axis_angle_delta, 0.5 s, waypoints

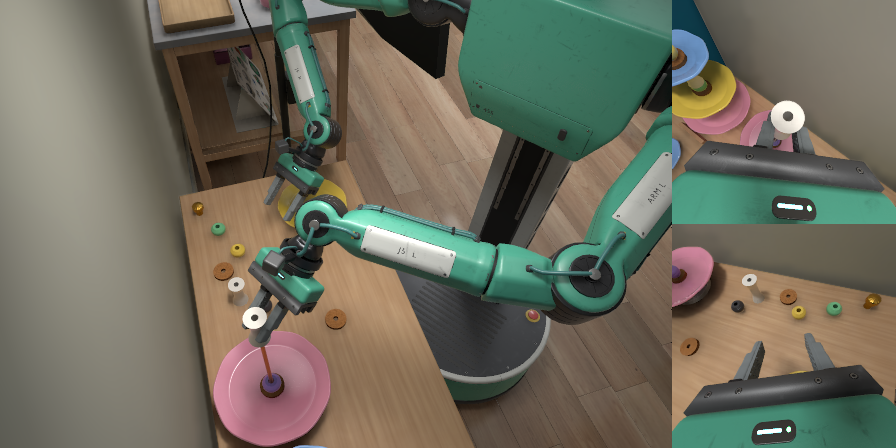R 432 -405 118, 71 -9 -70, -12 -99 1, 60. L 746 -149 309, 71 -8 -70, -11 -99 0, 23. Base. Camera 956 170 1051, -48 -37 -79, -62 79 1

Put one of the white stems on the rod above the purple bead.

right position: 0.0 0.0 0.0
left position: -0.1 -0.1 -14.1; gripper: 0.0
base: 0.0 0.0 0.0
